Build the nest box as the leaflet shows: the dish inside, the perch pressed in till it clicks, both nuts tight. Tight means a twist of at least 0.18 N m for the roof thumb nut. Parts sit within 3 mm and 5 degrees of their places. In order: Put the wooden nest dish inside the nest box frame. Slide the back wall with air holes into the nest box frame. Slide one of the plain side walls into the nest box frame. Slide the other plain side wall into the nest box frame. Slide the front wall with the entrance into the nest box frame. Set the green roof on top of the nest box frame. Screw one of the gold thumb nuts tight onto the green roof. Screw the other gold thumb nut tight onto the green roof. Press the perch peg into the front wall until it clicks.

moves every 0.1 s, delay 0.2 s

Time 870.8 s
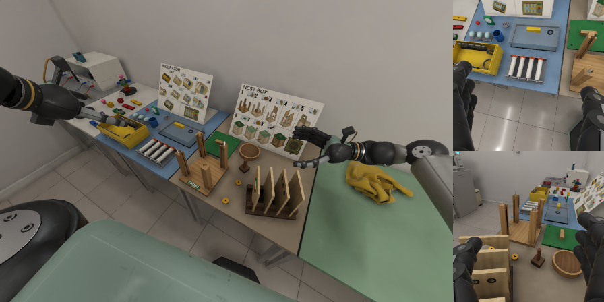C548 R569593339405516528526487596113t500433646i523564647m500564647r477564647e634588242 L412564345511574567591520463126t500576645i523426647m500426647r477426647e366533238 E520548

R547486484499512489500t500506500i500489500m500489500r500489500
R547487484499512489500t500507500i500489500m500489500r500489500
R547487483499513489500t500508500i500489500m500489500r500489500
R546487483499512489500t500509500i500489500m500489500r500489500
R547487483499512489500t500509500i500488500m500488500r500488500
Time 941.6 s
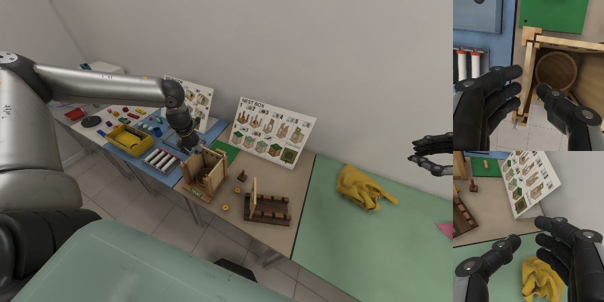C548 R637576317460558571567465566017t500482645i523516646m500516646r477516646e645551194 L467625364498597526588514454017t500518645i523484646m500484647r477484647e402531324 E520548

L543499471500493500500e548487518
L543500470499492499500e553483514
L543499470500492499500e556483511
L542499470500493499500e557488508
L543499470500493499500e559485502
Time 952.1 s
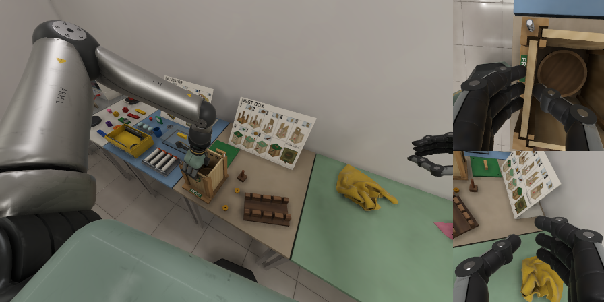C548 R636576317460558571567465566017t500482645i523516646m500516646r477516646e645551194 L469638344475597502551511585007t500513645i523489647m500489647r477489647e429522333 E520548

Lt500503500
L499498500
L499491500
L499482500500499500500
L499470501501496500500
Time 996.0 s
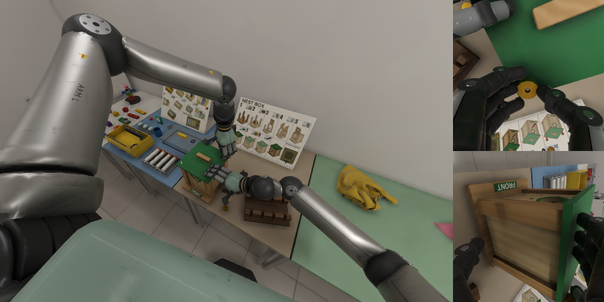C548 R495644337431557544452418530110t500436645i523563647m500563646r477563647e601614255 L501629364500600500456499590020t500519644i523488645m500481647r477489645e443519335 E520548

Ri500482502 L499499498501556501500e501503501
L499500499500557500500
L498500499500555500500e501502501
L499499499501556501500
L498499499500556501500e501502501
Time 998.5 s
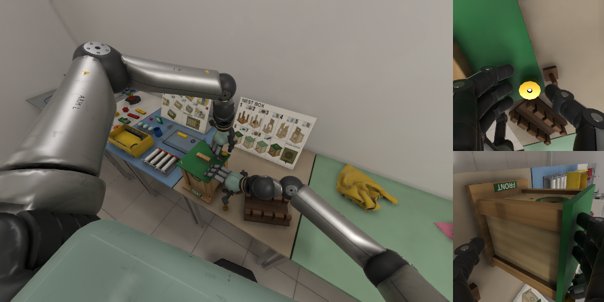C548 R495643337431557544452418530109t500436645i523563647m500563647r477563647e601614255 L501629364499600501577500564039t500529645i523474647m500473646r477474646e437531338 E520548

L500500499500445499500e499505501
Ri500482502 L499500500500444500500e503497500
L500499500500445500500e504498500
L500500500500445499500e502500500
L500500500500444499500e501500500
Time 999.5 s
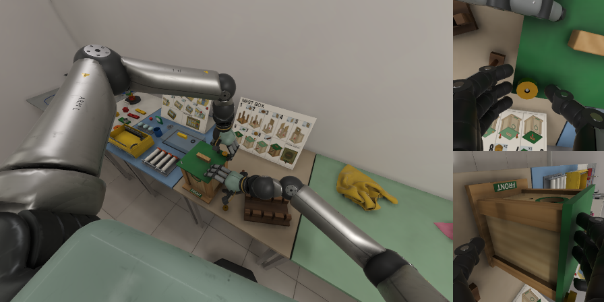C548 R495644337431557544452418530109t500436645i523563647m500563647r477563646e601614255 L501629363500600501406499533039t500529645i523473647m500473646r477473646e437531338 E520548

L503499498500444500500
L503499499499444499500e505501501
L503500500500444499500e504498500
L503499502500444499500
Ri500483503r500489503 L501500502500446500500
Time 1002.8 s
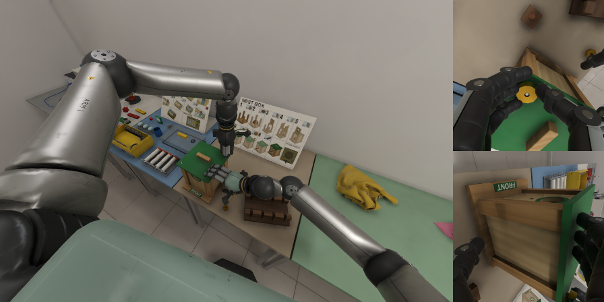C548 R495643337431557544452418530109t500436645i523563646m500563647r477563647e601614255 L504629363499600501491501400019t500517644i523495645m500481646r477486646e439534339 E520548

Rr500489502 L499500497500539500500m500509497r500509497e503493499
L498500497500546500500t500487495
L497499497500551500500e503490498
L497500497500554501500i500501500
Ri500483503 L497500497500555501500t500485494i500502499m500510497r500510496
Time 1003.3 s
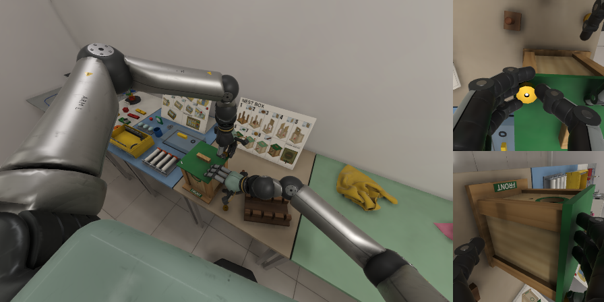C548 R495644337431557544452418530109t500436645i523563646m500563647r477563646e601614255 L503629362499600501436501424017t500517644i523498644m500481646r477487646e438531338 E520548

Rr500489503 L497500498499554500500t500484493i500503499m500511497r500511496e503489497
L496500499499555500500
L497499499500556501500
L497500500500555501500
L497500501500555500500e502499500
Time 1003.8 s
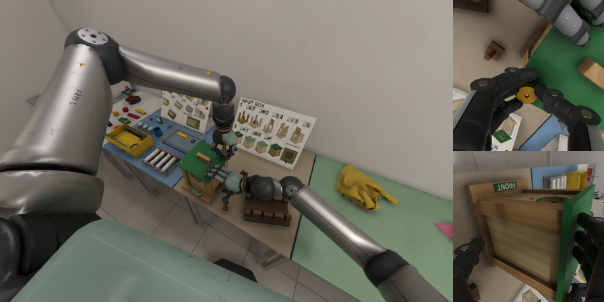C548 R495644337431557544452418530110t500436645i523563646m500563647r477563647e601614255 L501629361500600501401500516017t500516644i523501643m500481646r477487646e439524336 E520548

L497500501500554500500e499504501
L498500501500551501500
L499500501500549501500e503502501
Rr500488502 L499500501500545501500e501506502
L499500501500541500500
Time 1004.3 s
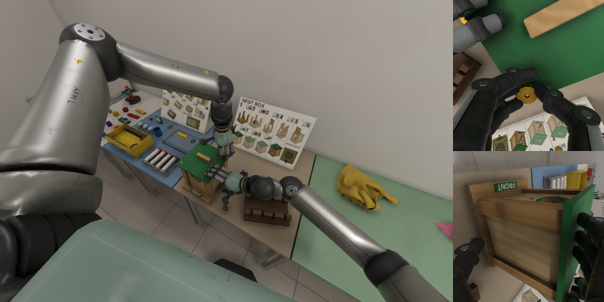C548 R495644337431557544452418530110t500436645i523563647m500563646r477563647e601614255 L500629363499600501463499593017t500516644i523502643m500482646r477487646e439522335 E520548

L500500500500536500500
L500499500500531501500e504501501
L500500500500527501500
L499500499500523501500
L499499499500519500500
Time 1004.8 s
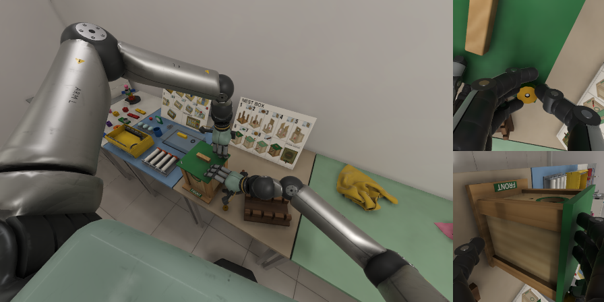C548 R495644337431557544452418530110t500436645i523563647m500563647r477563647e601614255 L500629364499600501535499594017t500517644i523502643m500482647r477488646e439523336 E520548

Ri500482502 L499500499499514500500
L499500498499508500500
hold
hold
Ri500482503m500486502 L499500498500507501500
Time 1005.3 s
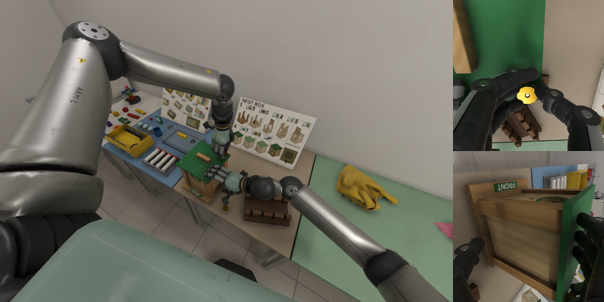C548 R495644337431557544452418530110t500436645i523563646m500563647r477563647e601614255 L500629365499600501562500579017t500517644i523502643m500482647r477488646e440522335 E520548

L499500499500513501500e501506502
L500500499500515500500e498510503
L499500499500515500500
L499500499500515500500
Rm500486502 L500500498500515500500
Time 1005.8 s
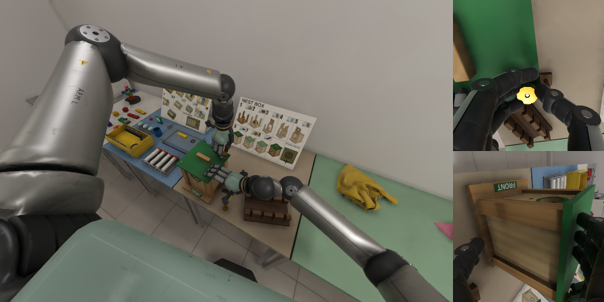C548 R495644337431557544452418530110t500436645i523563647m500563646r477563647e601614255 L500629365499600501574500568017t500517644i523502643m500482647r477488646e440524336 E520548

L500500498500509500500
hold
hold
L499500498499507501500
L500500498499514501500
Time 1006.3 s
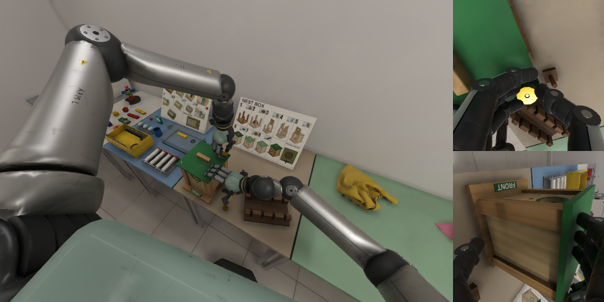C548 R495644337431557544452418530109t500436645i523563647m500563646r477563647e601614255 L501629365499600501585500552016t500517644i523502643m500483646r477488646e440523336 E520548

L500500498500516500500
L499500498500515500500e500503501
L499500498500515500500e499507502
L499500498500515500500
Rr500488501 L498500499500509501500
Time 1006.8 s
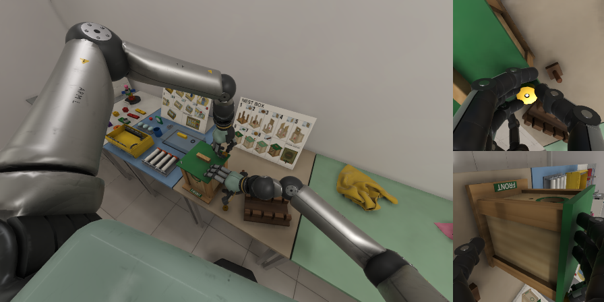C548 R495644337431557544452418530109t500436645i523563647m500563646r477563647e601614255 L501629365499600501594500533016t500517644i523502643m500483646r477489646e441523336 E520548

Lm500511496r500507497
hold
Rm500486503
L497500499500501500500
Rr500489502 L498500499500506500500
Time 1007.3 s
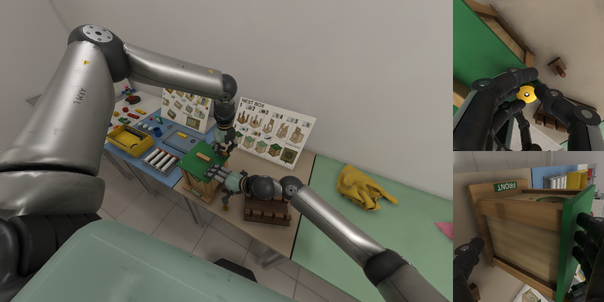C548 R495644337431557544452418530110t500436645i523563647m500563646r477563646e601614255 L502629365499600501598501519017t500516644i523502643m500482647r477491646e441523336 E520548

L498500500500512500500
Ri500482502 L499500500500515501500
L499500500500515501500m500513495r500505497
Rm500485502r500488503 L498500500500515500500
L498500500500514500500e500503501
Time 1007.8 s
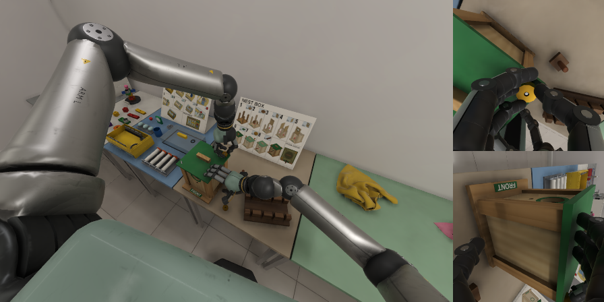C548 R495644337431557544452418530110t500436645i523563647m500563647r477563646e601614256 L502629365499600502600501501017t500516644i523502643m500481647r477492645e442523336 E520548

L498500500500509501500
hold
L497500501
hold
L497500501500501500500
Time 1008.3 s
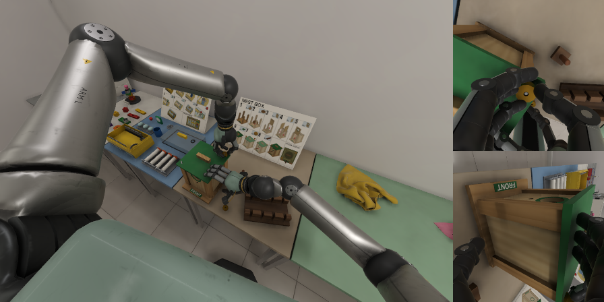C548 R495644337431557544452418530109t500436645i523563646m500563647r477563647e601614256 L502629365499600502599501485017t500516644i523502643m500481647r477492645e442523336 E520548

L497500501500507500500
L498500501500512500500
L498500500500515501500t500485494m500515494r500503498
Ri500482503 L498500500500516501500e501503501
L498500501500516501500e499509503
L498499501500514500500
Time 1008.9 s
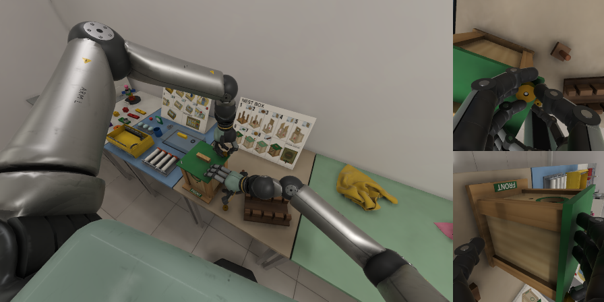C548 R495644337431557544452418531109t500436645i523563646m500563647r477563647e601614256 L503629365499600501595501470017t500516644i523502643m500480647r477492645e442522336 E520548

L498499501500509500500
Lm500517494r500501500
hold
Lr500498501
L498501502500502500500
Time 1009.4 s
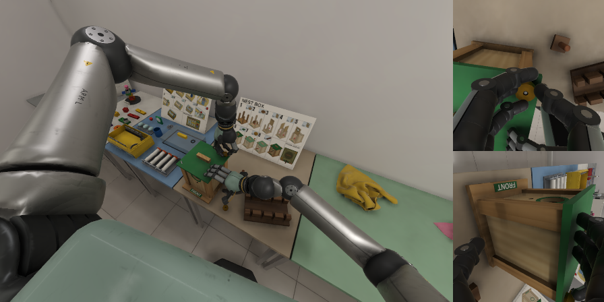C548 R495644337431557544452418531110t500436645i523563647m500563647r477563647e601614256 L503629365499600501588501452018t500516644i523502643m500480647r477494644e442524337 E520548

Rm500486502 L498501502500507500500
L498501501501512501500
L499501501501515501500
L499501501500516500500m500518493r500495503
Rr500488502 L499501502500516500500
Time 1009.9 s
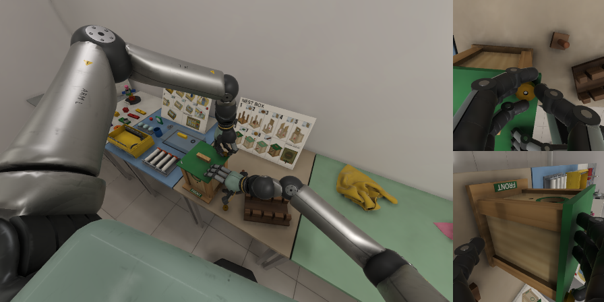C548 R495644337431557544452418531110t500436645i523563647m500563647r477563647e601614256 L503629365499600501583501444019t500516644i523502643m500479647r477496643e442524337 E520548

L499501502501515500500m500520492r500493503
L499501502501509500500
hold
hold
L499501502t500485493i500501499m500522491r500492504
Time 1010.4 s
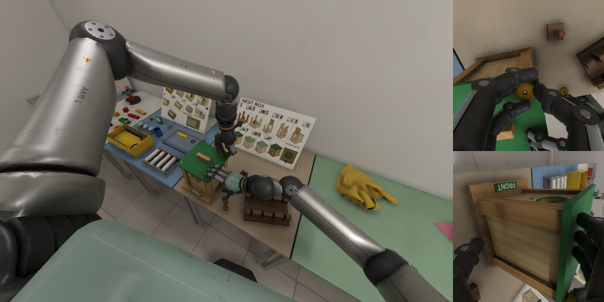C548 R495644337431557544452418531110t500436645i523563647m500563647r477563647e601614256 L503629364499600501566501425018t500514644i523502643m500478647r477498643e443522336 E520548

L499501500500501500500t500483492i500502498m500523490
L499501500500506500500t500482492i500503499m500525490r500494504
L499501500501510500500m500526489r500494503
L499501500501512500500
L499502500500513501500t500485493m500527489
L499502501500513501500
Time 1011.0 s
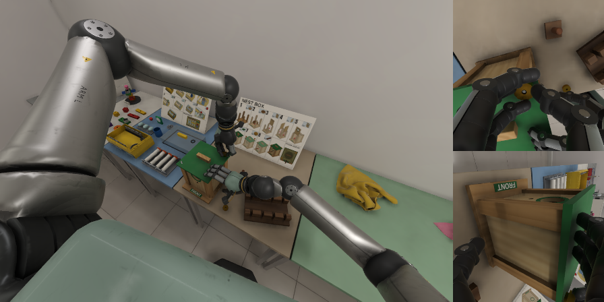C548 R495644337431557544452418530110t500436645i523563647m500563647r477563647e601614256 L503629364499600501559501420016t500511643i523504642m500478647r477498644e443521336 E520548

Ri500482502 L499503501500512500500t500486493i500501500m500518495r500504498
hold
L499504501
hold
hold
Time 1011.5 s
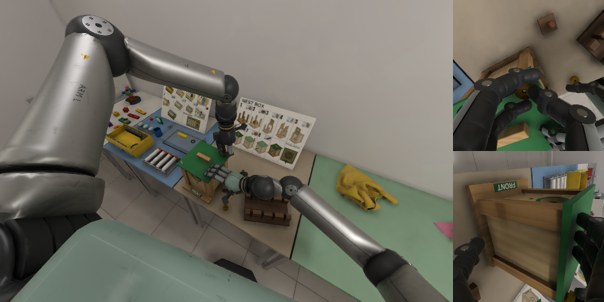C548 R495644337431557544452418531109t500436645i523563647m500563647r477563647e601614256 L504628364500600501542501409012t500508641i523505642m500478647r477499643e443520336 E520548

Lt500488494i500498500m500516495r500500499
Lt500501500i500486504m500508498r500490502
Lt500516503i500473505m500498499r500478503
Rr500489501 Lt500521504m500495500r500480504
Lt500523504i500483502m500494500r500480504
Lt500521503i500489500m500496500r500485501
Lt500508501i500493500r500492501
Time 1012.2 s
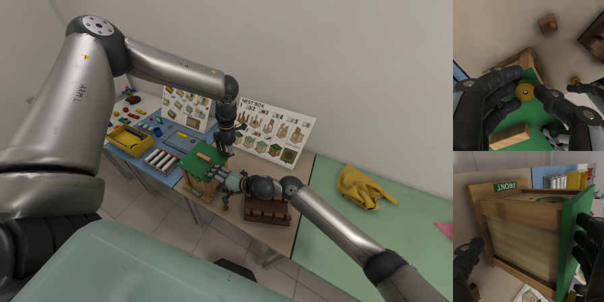C548 R495644337431557544452418530109t500436645i523563646m500563647r477563646e601614256 L503629364499600501542501409026t500520644i523482646m500476647r477482646e444520336 E520548

Rr500489502 Lt500501500r500497500
L499499500500489500500t500497500
L499499501500469500500
L499500502500456500500
Ri500483503 L498500503500451500500e499510503
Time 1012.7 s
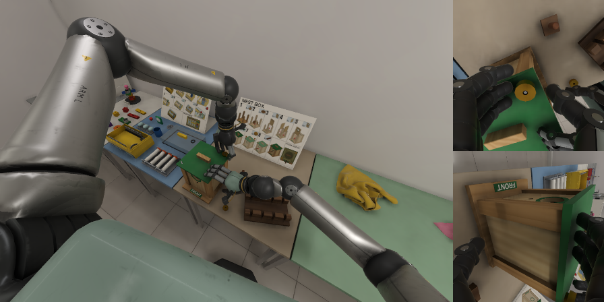C548 R495644337431557544452418530109t500436645i523563646m500563646r477563646e601614256 L503629363499600501553501415040t500530645i523473647m500473647r477473647e443521336 E520548

Rr500489503 L498500503501451500500
L497500501501451500500
L497500501500451500500
L497500501500451499500
L497500500500462499500
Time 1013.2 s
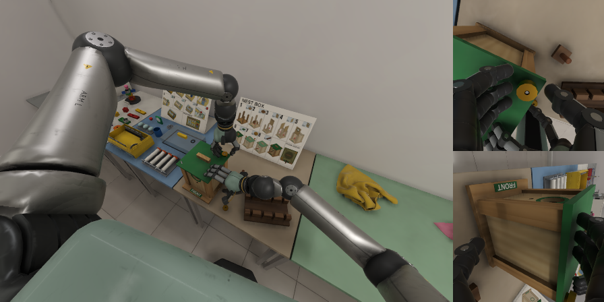C548 R495644337431557544452418530110t500436645i523563647m500563646r477563647e601614255 L502629365499600502600502492038t500529645i523473647m500473647r477473647e441526337 E520548

L498500500500482500500
hold
hold
hold
Rr500488502 L499501501
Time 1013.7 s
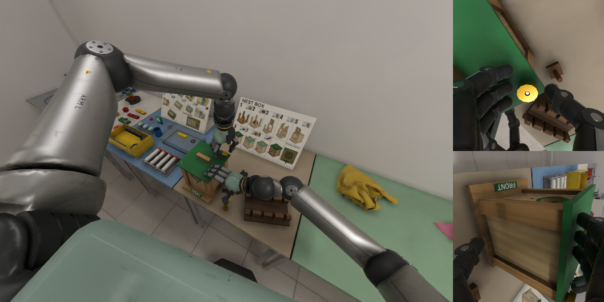C548 R495644337431557544452418530110t500436645i523563647m500563646r477563647e601614255 L502629365499600501594501535038t500529645i523473647m500473647r477473647e439530338 E520548

Rm500486503 L498501501499500501500t500498500i500502500m500502500r500502500
L498501501t500495500i500505500m500505500r500505500
Lt500495500
Lt500495500i500505500m500505500r500505500
Lt500495500i500505500m500505500r500505500
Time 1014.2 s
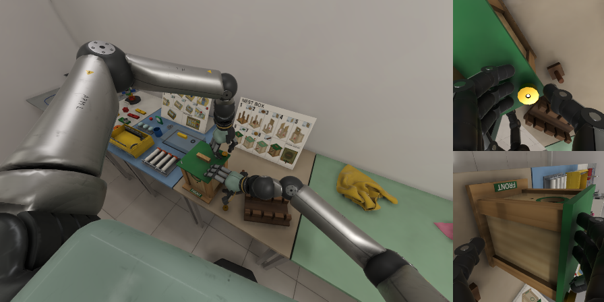C548 R495644337431557544452418530110t500436645i523563647m500563647r477563647e601614255 L501629365498600500594502535033t500526645i523476647m500476647r477476647e439530338 E520548

Lt500495500i500505500m500505500r500505500
Ri500482502 Lt500495500i500505500m500505500r500505500
Lt500495500i500505500m500505500r500505500
Lt500499500i500505500m500501500r500505500
Li500505500r500505500
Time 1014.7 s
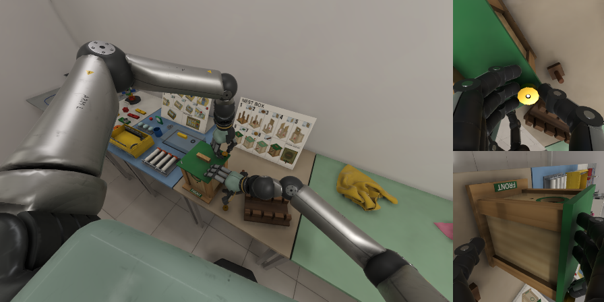C548 R495644337431557544452418530110t500436645i523563647m500563647r477563647e601614255 L501629365498600500594502535020t500520645i523483647m500482647r477483647e439530338 E520548

Rm500486502 Li500505500r500505500
Li500505500r500505500
Li500505500r500500499
Ri500482503m500486502 Li500505500
Lt500498499i500500499r500502499
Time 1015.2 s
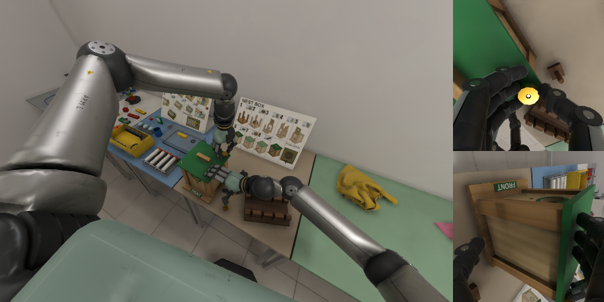C548 R495644337431557544452418530109t500436645i523563646m500563647r477563647e601614255 L501629365498600500594502535021t500520645i523490647m500482647r477487647e439530338 E520548

Lt500491497i500502499m500505499r500506499
Lt500486494i500505497m500508497r500509497
Lt500486495m500508497r500509497
L500500499500502500500r500509497
Rr500488501 L500499499500510500500e503495499
L501499499500518500500
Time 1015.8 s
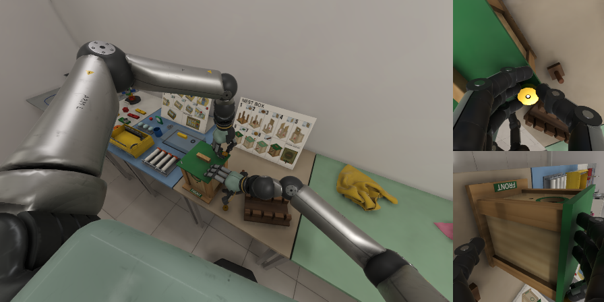C548 R495644337431557544452418530110t500436645i523563647m500563647r477563647e601614255 L501629365498600500594502535017t500518644i523496644m500483647r477488647e439530338 E520548

L501499499500523500500t500486495i500501500m500509497r500509497
L501499499499526499500t500485493i500502499m500510496r500510496
L501500498499524500500t500483493i500503499m500510497r500511496
L500500499500521500500
L500499500500516500500m500512496
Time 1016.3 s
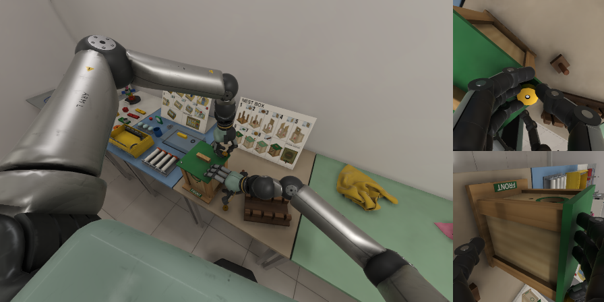C548 R495643337431557544452418530110t500436645i523563647m500563647r477563646e601614255 L502629366498600500600502503016t500517644i523498644m500483646r477489647e441527337 E520548

Rr500489502 L499499500500512500500r500508497
L499500500500507500500
Rr500489503
hold
hold
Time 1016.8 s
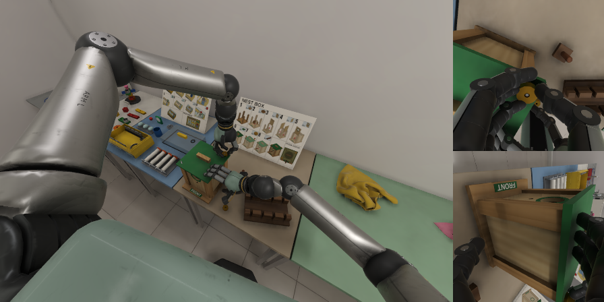C548 R495644337431557544452418530110t500436645i523563647m500563647r477563646e601614256 L502629365498600500597502477016t500516644i523501643m500482647r477492646e442526337 E520548

L499499501500507500500t500481491i500502499m500516494r500508496
Ri500482502r500488502 L499499501500513500500t500480490r500509496
L500500500500515500500m500517494
L500499500500515499500
L499499501500515499500m500518493r500507497
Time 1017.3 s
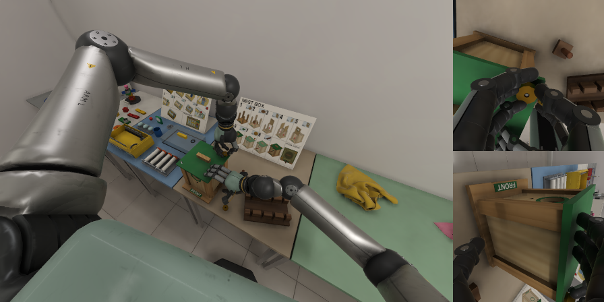C548 R495644337431557544452418531110t500436645i523563647m500563647r477563647e601614256 L503629365498600500594502465017t500516644i523502642m500482647r477493646e442526337 E520548

L499499501500514500500
L499499501500510500500
Lm500521492r500505498
hold
hold
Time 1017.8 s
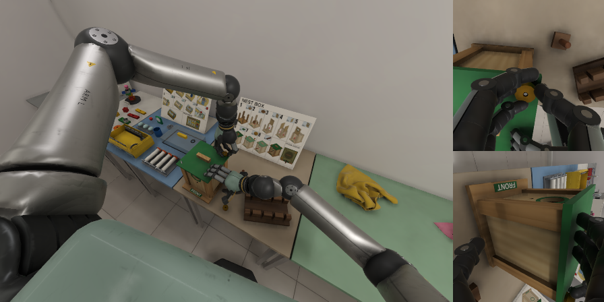C548 R495644337431557544452418531110t500436645i523563646m500563647r477563647e601614256 L503629365498600500584502446019t500516644i523502642m500479647r477494645e443525337 E520548

Lt500490496m500511497r500502499
Lt500499500m500501500r500500499
Lt500501500i500499500m500499500r500499500
hold
Lt500500499i500498500m500499499r500498500
Lt500500499i500498500r500497500
Ri500483503 Lt500504500i500494501m500495500r500492501
Lt500510500i500484503m500493500r500486501
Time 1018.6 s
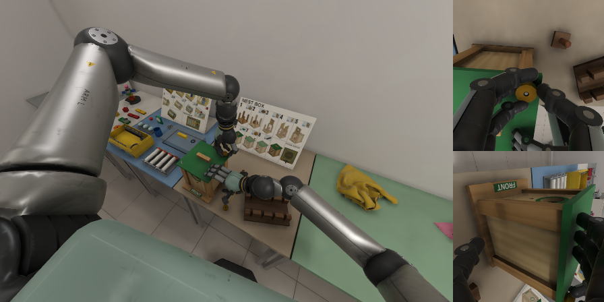C548 R495643337431557544452418531109t500436645i523563646m500563647r477563647e601614256 L503629365498600500584501446023t500519644i523501642m500478647r477494645e443524337 E520548

Lt500514500i500479504m500491500r500477501
Lt500509500i500481503m500495499r500476500
Lt500504501i500486502m500499500r500488501
Lt500499501i500491501m500502500r500498501
R502509497 Lr500503501
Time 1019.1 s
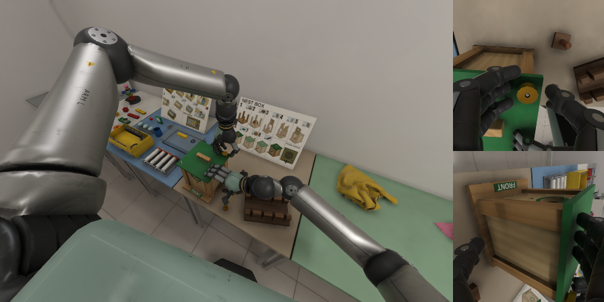C548 R495644337431557544452418530110t500436645i523563647m500563647r477563647e601614255 L503629365498600500584502446043t500530644i523480646m500469647r477471646e443524337 E520548

R502501497498500497500 Lm500503500
R503491496499500498500 Lt500499500
R507481494500500499500m500489501r500491501
R516479488501500500500i500491500m500494500r500497500 L500495498
R528484480i500505499m500507499r500507499 L500487497e502491498
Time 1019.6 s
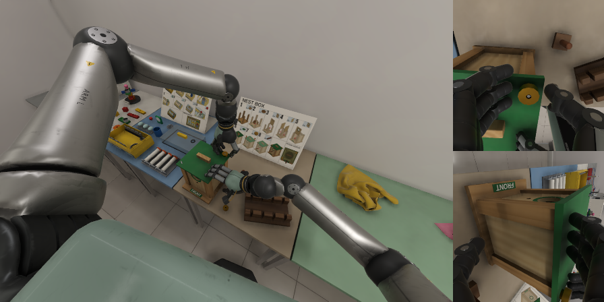C548 R496640335431558544451418531100t500436645i523553649m500553648r477554648e602614255 L503629365498600500584501446039t500529645i523473646m500473647r477473647e443524336 E520548

R538492474i500513498m500512499r500510499 L501477493t500501500i500499500m500499500r500499500
R543494472i500514498m500511499r500509499 L501468485501501501500
R544496471 L500472473501503501500
R545495471i500505499m500503499r500502499 L499485460501506501500
R544495472e535476461 L499496451501508502500
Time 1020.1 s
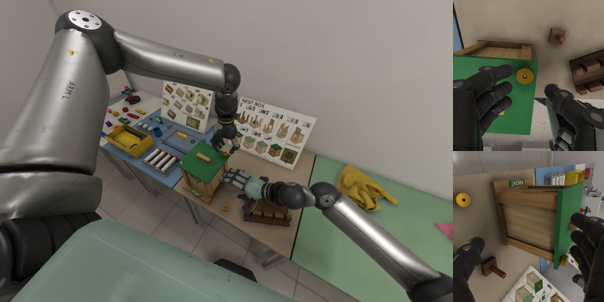C548 R514635324431557545451418530108t500436645i523560647m500561647r477562647e616609243 L503619360498600501583502445039t500529645i523473646m500472647r477472647e441518334 E520548

R544495472 L499499448501509502500
R542496473 L499500449501508502500e503493497
R541496475 L499502448501508502500e507494499
R534496479 L499509452500508501500e512499501
R524497484 L498521461500507501500
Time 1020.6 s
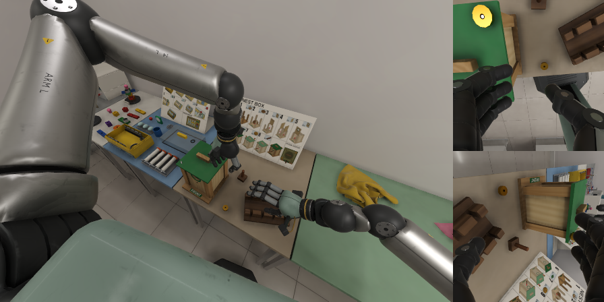C548 R539632309431557545451418530110t500436645i523563647m500563647r477563647e634595220 L502616334495600504574506433040t500530645i523473646m500472647r477472647e438513331 E520548

R513499491 L498532474500504501500
R504500497 L499539487500502500500
L499542496
L499542499
L499541499
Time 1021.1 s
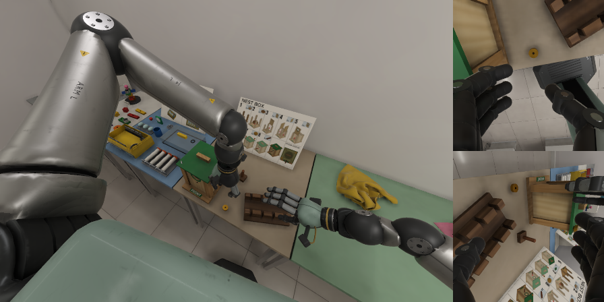C548 R548631303431557545451418530110t500436645i523563647m500563647r477563647e640585209 L502632319494600506568508427040t500530645i523473646m500472647r477472647e446519335 E520548

L499541498e511529507
L499541499500500500500e513528505
L499541500e508532505
L499534500e500535504
L499525500e497532502
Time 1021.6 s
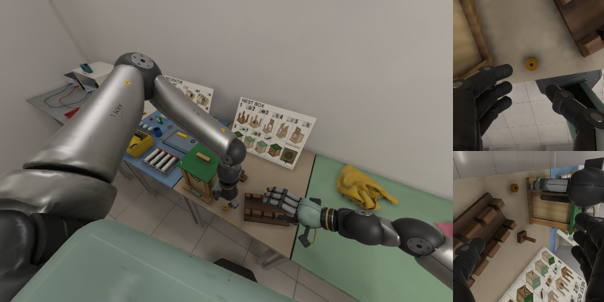C548 R548631303431557545451418530110t500436645i523563647m500563647r477563647e640585209 L502655319494600505567508427040t500530645i523473646m500472647r477472647e453536339 E520548

Re500500501 L499515499e498518501
hold
R500499499500500500500 L499500499
hold
L499499500
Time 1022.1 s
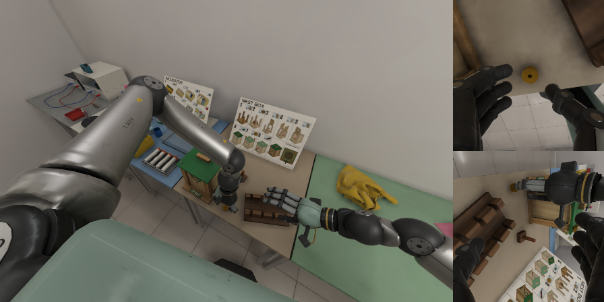C548 R548631303431557545451418530110t500436645i523563647m500563647r477563647e640585209 L502666319494600505567508427040t500530645i523473646m500472647r477472647e454548340 E520548

hold
hold
R498500500
hold
R498499500
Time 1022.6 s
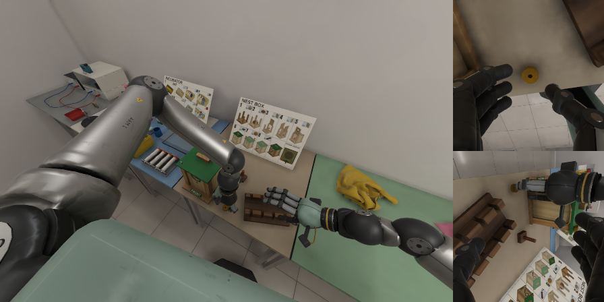C548 R548631303431557544451418530110t500436645i523563647m500563647r477563647e640585209 L502665319494600505567508426040t500530645i523473646m500472647r477472647e453548340 E520548

hold
hold
L498504500
L499509500
L499512499
R499500499 L499512499
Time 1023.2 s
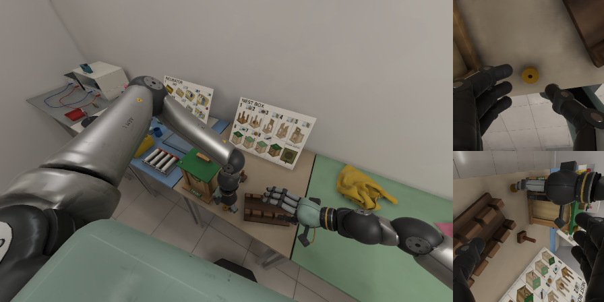C548 R548631303431557544451418530110t500436645i523563647m500563647r477563647e640585209 L502666319494600505567508426040t500530645i523473646m500472647r477472647e453549340 E520548

L499512500
L499512499
L499511500501499499500
L499509499e498512499
L499505499500500500500e497508500
